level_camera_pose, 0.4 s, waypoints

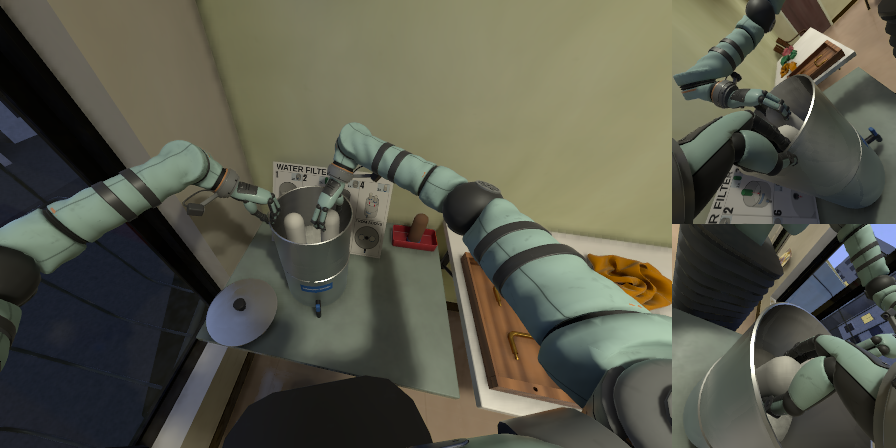R -12 430 412, 0 100 0, -67 0 -74, 46, tips 12 10 104, 18 68 105, 3 68 105. L -160 400 386, 14 99 2, -98 14 -16, 0, tips 13 -35 104, 17 -44 104, 3 -43 105. Base. Camera 728, 1 73 68, 100 -1 0
R497607353500600500433500426046t500500500i500500500m500500500 L460600347514599502402514484000t500500500i500500500m500500500 B500500500

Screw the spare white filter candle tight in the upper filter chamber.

R498607353501600500400501501031t502516498i500489498m500496499 L460600346513599502402514484000t505462473i498527482m502519487 B500499501
